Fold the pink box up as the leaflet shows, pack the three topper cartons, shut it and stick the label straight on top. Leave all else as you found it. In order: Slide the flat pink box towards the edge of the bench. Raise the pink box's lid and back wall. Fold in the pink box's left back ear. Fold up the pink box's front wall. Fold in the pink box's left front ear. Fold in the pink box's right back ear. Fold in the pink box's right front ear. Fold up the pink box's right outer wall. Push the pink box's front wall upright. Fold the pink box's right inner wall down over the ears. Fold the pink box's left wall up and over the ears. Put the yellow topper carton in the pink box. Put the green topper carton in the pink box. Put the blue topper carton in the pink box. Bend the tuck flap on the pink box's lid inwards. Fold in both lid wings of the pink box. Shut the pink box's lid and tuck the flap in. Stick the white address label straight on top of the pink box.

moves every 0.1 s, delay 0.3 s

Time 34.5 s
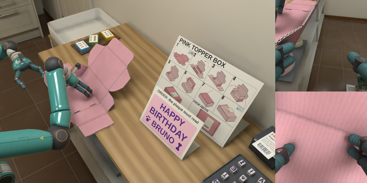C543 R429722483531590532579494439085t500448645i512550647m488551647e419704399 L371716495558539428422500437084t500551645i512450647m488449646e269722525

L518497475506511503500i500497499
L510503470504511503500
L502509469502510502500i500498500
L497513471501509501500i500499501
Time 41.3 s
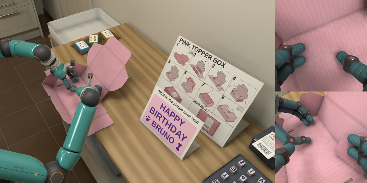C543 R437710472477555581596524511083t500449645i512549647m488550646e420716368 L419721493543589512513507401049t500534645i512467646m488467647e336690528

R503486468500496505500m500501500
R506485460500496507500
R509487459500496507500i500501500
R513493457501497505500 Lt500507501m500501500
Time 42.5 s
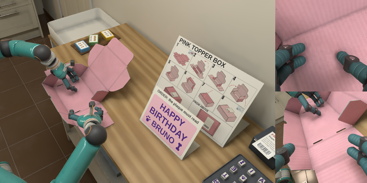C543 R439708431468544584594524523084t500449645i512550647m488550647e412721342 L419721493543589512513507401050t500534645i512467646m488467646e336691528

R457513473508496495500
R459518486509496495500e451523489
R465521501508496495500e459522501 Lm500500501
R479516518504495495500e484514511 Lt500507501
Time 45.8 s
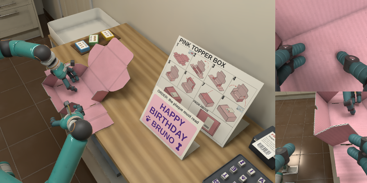C543 R421708431456551574586499551084t500449645i512551646m488550646e409724339 L419721493543589512513507401050t500534645i512467646m488467646e336691528

R525516476504517479500t500504500i500495500m500495500
R523522479504517480500t500504500i500495500m500495500 Lm500498501
R519530486504517480500t500504500e449528490
R515534495504516480500t500501500i500500501m500499500
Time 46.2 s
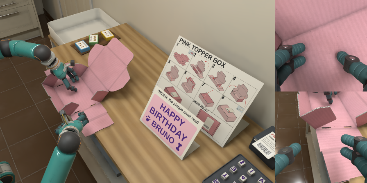C543 R430709420488555583591473532061t500459645i512538646m488538646e401725329 L419721493543589512513507401050t500534645i512467646m488467646e336691528

R513527505503513484500t500508499i500494499m500494499
R515518512502509490500t500502500i500499500m500499500
R519509518501505495500t500507499i500495499m500495499
R520504519t500499501i500502501m500502501
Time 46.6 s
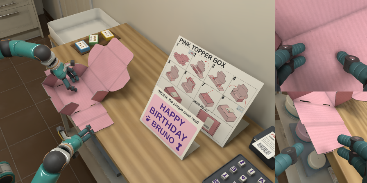C543 R439720414524548584583445508053t500463645i512534646m488534646e381736324 L419721493543589512513507401050t500534645i512467646m488467646e336691528

R513501513
Lt500506501
Rm500501500
hold
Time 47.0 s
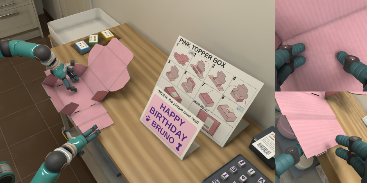C543 R446725420536544583577436500045t500468645i512531646m488531646e379740330 L419721493543589512513507401050t500534645i512467646m488467646e336691528

R501498500500500502500 Lt500506502
R501488497502504509500 L500514500
R501478495504509517500 Lm500498502
R502476498505513523500
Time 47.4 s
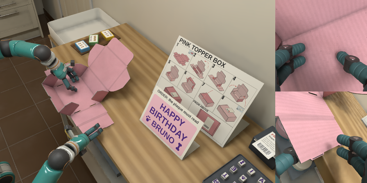C543 R447724421535544582578437500049t500466646i512533647m488533647e381740331 L419721493543589512513508401050t500534645i512467646m488467646e336691528

R504478502506514525500e521498522
R504480505506515526500
R503480508506515527500t500501499 Lm500498501
R499478515505515527500
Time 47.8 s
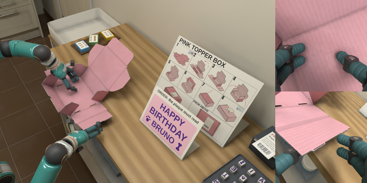C543 R447716419536547580590459484050t500465646i512533647m488533647e386739334 L419721493543589512513508401049t500533646i512467646m488467647e336691528

R495477522505514527500
R491478528504512526500 Lt500507501
R489480532502509524500e530481534
R486484536500506520500e531475520
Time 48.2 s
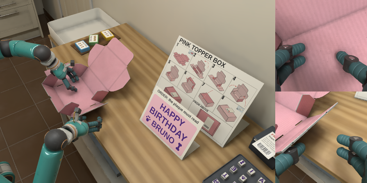C543 R447705425533554577591502459049t500466645i512533647m488533647e399735349 L419721493543589513513508401049t500533646i512467646m488467647e336691528

R485489536500505517500e526477515
R489498527501506516500t500499501e511490516 Lm500498500
R494504517503507515500e499501516
R497508511504509515500
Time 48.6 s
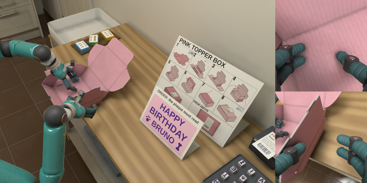C543 R442698438525560576583527451049t500467645i512533647m488533647e409728358 L419721493543589513513508401049t500533645i512467646m488467647e336690528

R499510507504510515500
R500511506503510515500t500498501 Lm500499501
R500511506503510515500t500498500
R500511506503510515500
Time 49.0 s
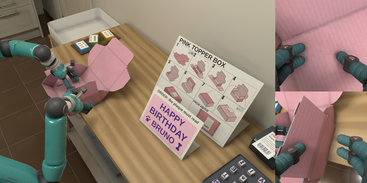C543 R439700445521561576568547444049t500467645i512533647m488533647e411727364 L419721493543589512513507401049t500533645i512467646m488466646e336691528

R499510507502510514500
R494509513498506509500
R490509520492501502500 Lm500500501
R488509523487498497500 Lt500508501
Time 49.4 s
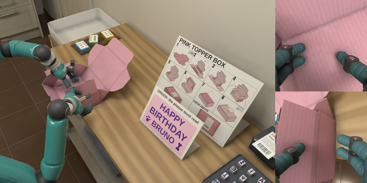C543 R438704447518562576544564437050t500466645i512533647m488533647e406732369 L419721493543589512513507401049t500533645i512467646m488466646e336691528

R488509522484498494500
R489507520483498492500
R491506518483499491500 Lt500507502
R491506516484500490500t500499501
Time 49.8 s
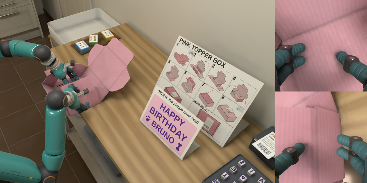C543 R433708455520573566545553428050t500465645i512533647m488533647e410727377 L419721493543589512513507401050t500534645i512467646m488467646e336691528

R491508515484500490500e513477518
R492509514484499490500e519470512
R495509511485500490500e522465507 Lm500499501
R499507506490500494500t500499500e514476504
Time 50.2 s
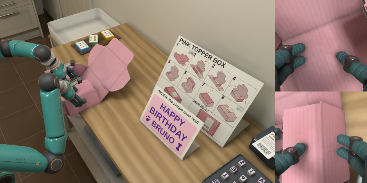C543 R429710461529582549550531419049t500466645i512533647m488533647e414721384 L419721493543589512513507401049t500533645i512467646m488467646e336691528

R502503501497500499500
R505497495506499505500
R509490489512499509500m500499500
R512485484514500509500t500501500 Lm500499502
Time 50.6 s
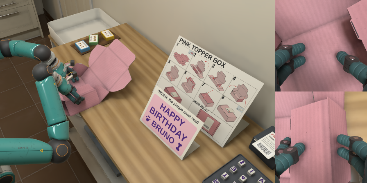C543 R428712464538586534552511415051t500465646i512533647m488534647e421709388 L419721493543589512513507401050t500534645i512467646m488467646e336691528

R513482483512500508500e502506476
R513476484507500505500t500502500e512488478
R513468483t500502500e521469480 Lm500499501
R512463485497500499500e524455486
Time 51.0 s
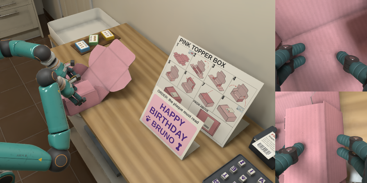C543 R431706458528582550550532420051t500464646i512533647m488533647e421712379 L419721493543589512513508401050t500534645i512467646m488467647e336691528

R510461487493499498500e523446491
R508460490490499496500e520440497
R508463492488499495500e514441503
R506477495491500497500e507462502
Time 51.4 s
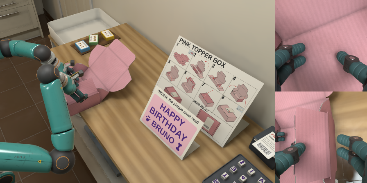C543 R435693452528583549550531419050t500466646i512533647m488533647e428701373 L419721493543589513513508401050t500534645i512467646m488467647e336690528

R503492499
hold
hold
hold
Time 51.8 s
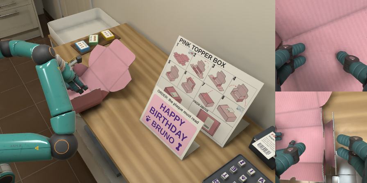C543 R437680448532587538552517416050t500466646i512533647m488533647e434678373 L419721493543589513513508401050t500534645i512467646m488467647e336690528

Lm500498500
R502502502
hold
R502502501 Lt500507501
hold
Lm500499501
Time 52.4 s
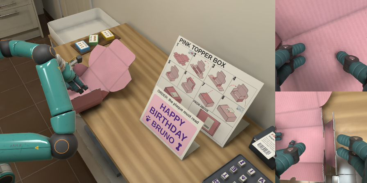C543 R437680449532587538552518416050t500466646i512533647m488533647e434678373 L419721493543589512513507401049t500533645i512467646m488467646e336690528

R499501501500498500500t500496500i500504500m500504500
R486502504498488499500t500488500i500512500m500512500e503490491
R472503506496476499500t500483500i500517500m500517500e504478486
R466504507496471499500e503475486
R465506507496470499500e501478491
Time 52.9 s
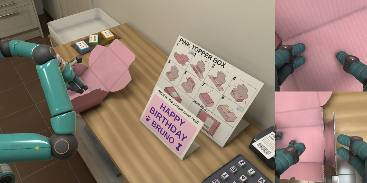C543 R436680449530587539555517418052t500465646i512534647m488534647e434678373 L419721493543589512513507401050t500534645i512467646m488467646e336690528

R467513507495470499500e500490499
R471519506495470499500
R478527504496470499500 Lt500507502
R484533501496470499500
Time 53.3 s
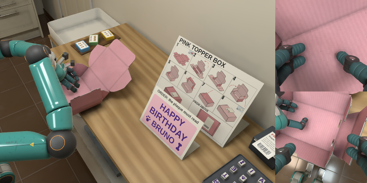C543 R419683453513590542587510451083t500449646i512550647m488550647e435668368 L419721493543589512513507401050t500534645i512467646m488467646e336691528

R491538500496470499500 Lm500499502
R495539501496470499500
R497539502495470499500 Lt500507502
R499539502495470498500
